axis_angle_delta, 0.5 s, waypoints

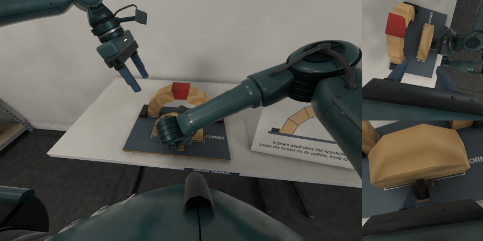R 412 53 24, 50 0 -87, 0 -100 0, 27. L 463 166 250, 1 -34 -94, -100 -1 -1, 72. Base. Camera 109 8 452, 69 7 -72, 9 -100 0

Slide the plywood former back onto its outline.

right position: 0.0 0.0 0.0; rotation: -0.80 0.60 0.04 0.1; gripper: 5.2
base: 0.0 0.0 0.0
